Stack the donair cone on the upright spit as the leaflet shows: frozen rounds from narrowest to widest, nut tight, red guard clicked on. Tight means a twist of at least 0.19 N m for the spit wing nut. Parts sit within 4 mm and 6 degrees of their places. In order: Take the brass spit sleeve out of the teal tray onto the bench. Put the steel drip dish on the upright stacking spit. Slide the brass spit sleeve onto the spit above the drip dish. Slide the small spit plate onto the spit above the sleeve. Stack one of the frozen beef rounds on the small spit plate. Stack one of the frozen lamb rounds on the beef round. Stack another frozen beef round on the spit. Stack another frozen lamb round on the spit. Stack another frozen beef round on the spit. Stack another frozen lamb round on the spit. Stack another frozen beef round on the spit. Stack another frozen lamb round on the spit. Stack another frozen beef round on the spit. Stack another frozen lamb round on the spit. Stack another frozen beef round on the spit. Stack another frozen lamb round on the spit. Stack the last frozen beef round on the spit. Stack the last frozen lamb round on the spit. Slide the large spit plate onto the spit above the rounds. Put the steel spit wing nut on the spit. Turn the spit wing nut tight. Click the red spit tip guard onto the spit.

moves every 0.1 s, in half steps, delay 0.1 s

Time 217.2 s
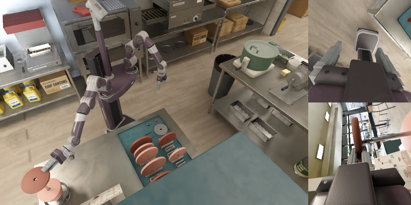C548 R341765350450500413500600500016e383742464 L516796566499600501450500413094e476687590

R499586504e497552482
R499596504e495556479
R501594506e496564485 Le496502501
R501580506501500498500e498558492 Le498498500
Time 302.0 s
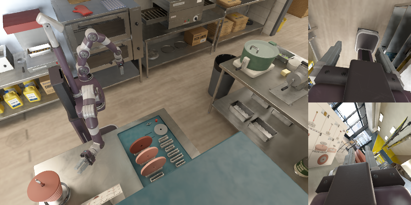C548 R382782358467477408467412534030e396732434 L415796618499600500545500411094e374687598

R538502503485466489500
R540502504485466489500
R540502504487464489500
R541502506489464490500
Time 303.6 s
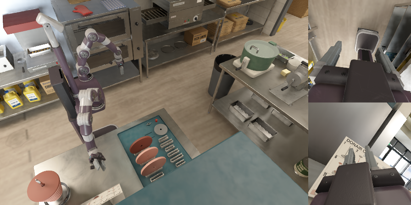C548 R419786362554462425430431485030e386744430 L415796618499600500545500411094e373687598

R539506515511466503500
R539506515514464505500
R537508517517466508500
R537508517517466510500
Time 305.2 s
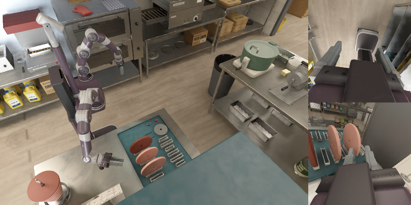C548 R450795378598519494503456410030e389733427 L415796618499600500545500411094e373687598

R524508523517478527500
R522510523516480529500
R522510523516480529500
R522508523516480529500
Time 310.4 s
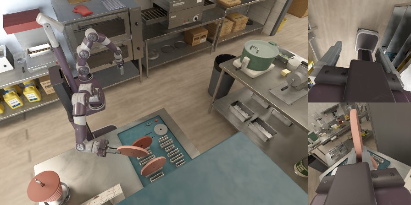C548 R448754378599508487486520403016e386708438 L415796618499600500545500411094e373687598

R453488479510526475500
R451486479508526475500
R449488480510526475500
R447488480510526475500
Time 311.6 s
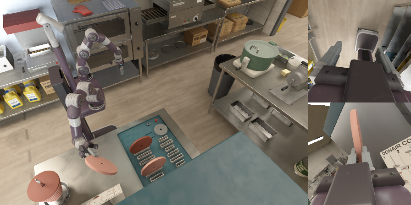C548 R414750363567471431454557431016e378710439 L415796618499600500545500411094e373687598

R439490487508524475500
R439490487510524475500
R439490487508524475500
R439492489508524475500
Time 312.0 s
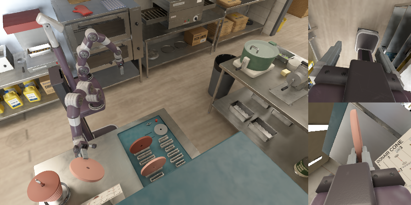C548 R398749359543467416455572448016e376709441 L415796618499600500545500411094e373687598

R439492489508524475500
R437492489508524475500
R438492491508524475500
R440492493508524475500
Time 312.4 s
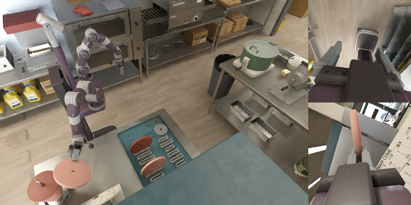C548 R384749357519468407460584464016e376707442 L415796618499600500545500411094e373687598

R445492494507522478500
R451492494506520482500
R451492496506520482500
R446492497507522480500
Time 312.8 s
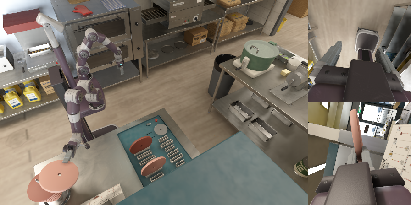C548 R373749355499474403468592476016e377705444 L415796618499600500545500411094e373687598

R439494497507524478500
R437492498507526480500
R438492499507526480500
R438492501507526480500
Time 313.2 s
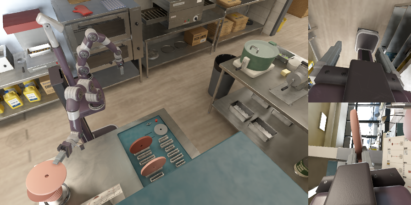C548 R358749354474486404482598491016e377700447 L415796618499600500545500411094e373687598

R440494501507526480500
R440496501505526480500
R453510502504520484500
R476534502500510494500
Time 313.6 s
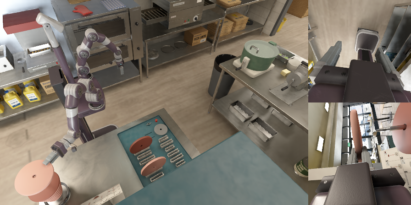C548 R346750354455499411496600500016e377698449 L415796618499600500545500411094e373687598

R494538501498504499500
R500518502
R500498502
hold
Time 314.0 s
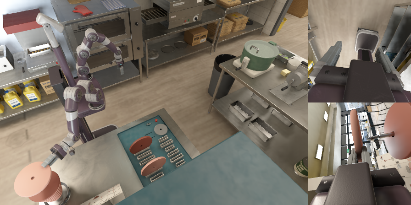C548 R342757354450502413501600502016e376701445 L415796618499600500545500411094e373687598

hold
R500494502495500503500
R500498502
R499510504494500501500
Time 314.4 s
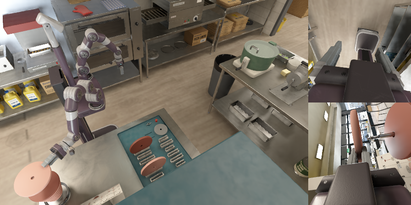C548 R342757354450501413500600501016e376702445 L415796618499600500545500411094e374687598

R498522507492500502500
R498528507
R499532504
R501534504
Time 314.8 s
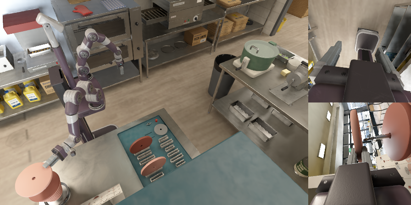C548 R342763355450499413499600499016e375707441 L415796618499600500545500411094e373687598

R501534504
R501534504500500500500
R499534504502500500500
R499532504502500500500
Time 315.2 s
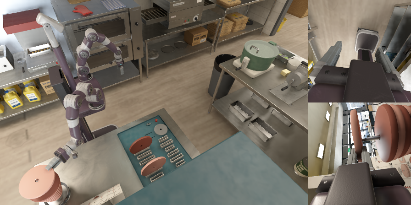C548 R342772355450500413500600500016e375713437 L415796618499600500545500411094e373687598

R499534504
R501534504500500498500
R501532504501500498500
R501518504
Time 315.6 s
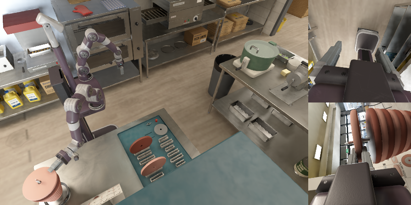C548 R342779355450502413501600502016e375717435 L415796618499600500545500411094e373687598

hold
hold
hold
hold
R501492504
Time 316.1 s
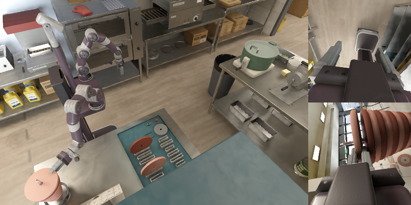C548 R342782355450504413502600503016e375718434 L415796618499600500545500411094e373687598

R501492506
hold
hold
R501494506498500500510
R501494506498500500506
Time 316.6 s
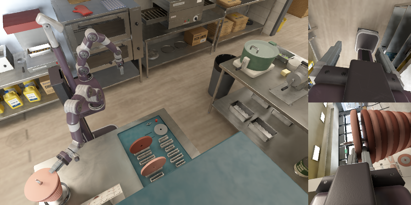C548 R342782355450504413502600504016e375717434 L415796618499600500545500411094e373687598

hold
hold
hold
hold
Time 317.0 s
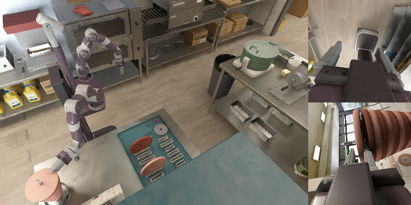C548 R342781355450504413502600503026e375718434 L415796618499600500545500411094e373687598

hold
hold
R505496511
R518496530
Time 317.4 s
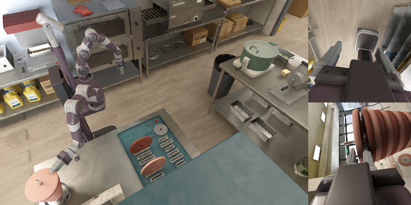C548 R342782355450504413502600503022e375718434 L415796618499600500545500411094e373687598

R530490552500500500508
R540474568
R548468564499492504500
R554482542501480510500
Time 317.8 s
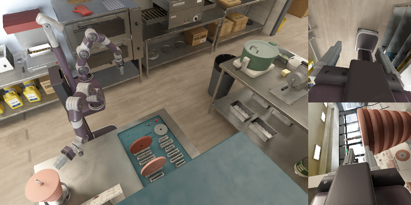C548 R349778367451504413502600503030e380711440 L415796618499600500545500411094e374687598

R558496518500472515500
R558502508498466517500
R557508506501464518500
R555508506499466519500
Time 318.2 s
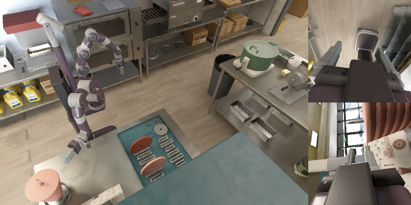C548 R362778371471499404490599502030e379712441 L415796618499600500545500411094e374687598

R556508510499466519500
R556506510499466519500
R557506512497466521500
R555506513497466521500
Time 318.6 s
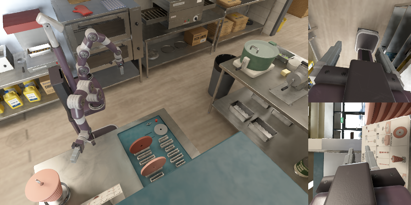C548 R374779372495496400475597497030e377715440 L415796618499600500545500411094e374687598

R555508513497466521500
R553508513495466522500
R553508515495468522500
R552508516496468524500
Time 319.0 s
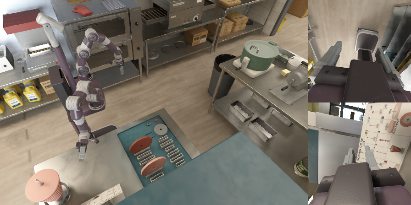C548 R386781375520495402461591487030e375717440 L415796618499600500545500411094e374687598

R552508518494468524500
R550508518494468524500
R550508518494468524500
R548508519493468522500
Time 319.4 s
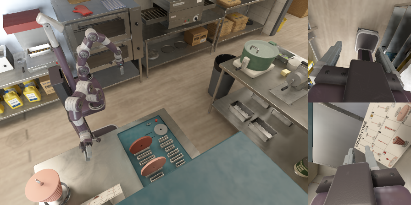C548 R397783378542496409450582473030e374718439 L415796618499600500545500411094e374687598

R547508521493468522500
R545508522491468523500
R545508522491468523500
R545508522491468523500
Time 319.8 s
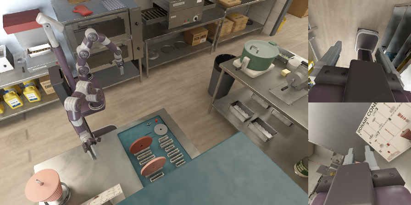C548 R407785382562500421445571457030e373718439 L415796618499600500545500411094e374687598

R543508522491468523500
R540510521491470523500
R538510521491470523500
R537508524491468521500
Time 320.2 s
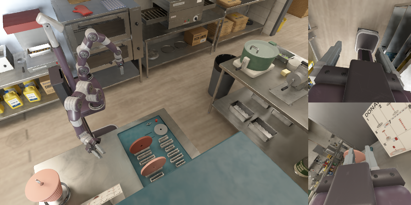C548 R416787385575506435445560442030e374717439 L415796618499600500545500411094e374687598

R535506524491468521500
R535508522491468521500
R535508522488468519500
R533508523488468519500
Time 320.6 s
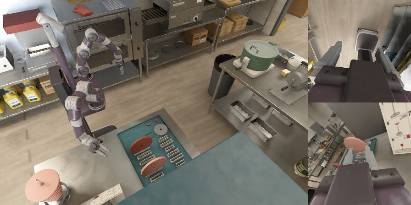C548 R425789390588517456453545424030e376715439 L415796618499600500545500411094e373687598

R531508523490468519500
R531508523490468517500
R529508524488468518500
R527506524488468518500
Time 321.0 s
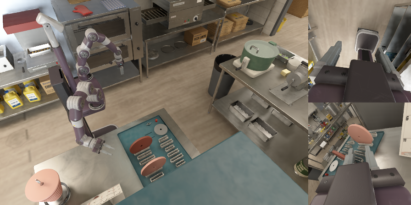C548 R432791395593526476468533411030e380714438 L415796618499600500545500411094e373687598

R526506522487468516500
R526508522487468516500
R524508523489468515500
R522506523489466515500
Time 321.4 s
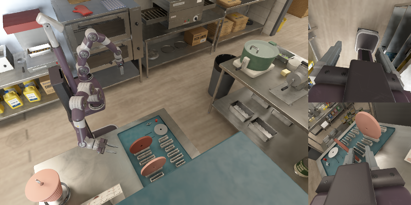C548 R438793399593536493484522404030e383714437 L415796618499600500545500411094e373687598

R522506521487466514500
R520508522487468514500
R520506522487468514500
R520506522487466514500
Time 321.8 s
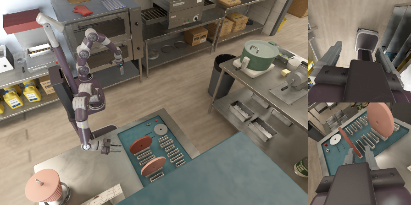C548 R443795404588546512507512401030e388714436 L415796618499600500545500411094e373687598

R520506520487466512500
R518506520488466511500
R518506520487466512500
R520510522487468512500
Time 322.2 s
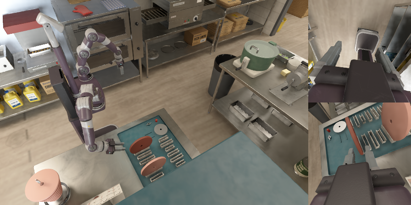C548 R448797408576557531535504406030e395714436 L415796618499600500545500411094e373687598

R524514521488474511500
R531526525493484506500
R533528523
R518516512500498500500
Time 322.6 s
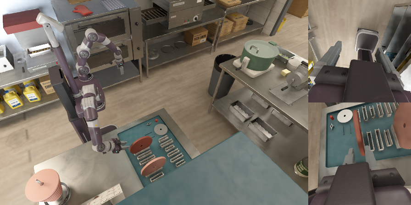C548 R455802413566564538550500413030e402716436 L415796619499600500545500411094e373687598

hold
hold
hold
R499498502
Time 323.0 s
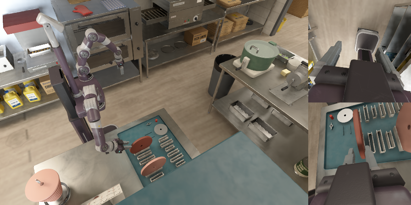C548 R456803414566564539550500414030e402717436 L415796618499600500545500411094e373687598

hold
R498500500
hold
hold
hold
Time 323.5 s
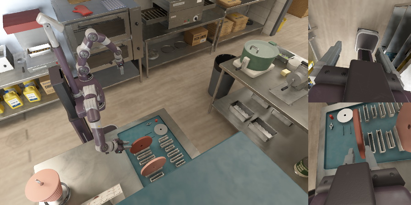C548 R456803414566564539550500414030e402717436 L415796618499600500545500411094e373687598

R515514509
R531530515498502500500
R536534518
R532530519
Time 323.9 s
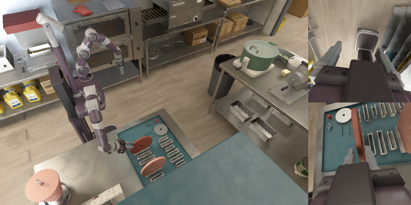C548 R461809416566565538550500413030e406720436 L415796618499600500545500411094e373687598

R518516514
hold
hold
hold
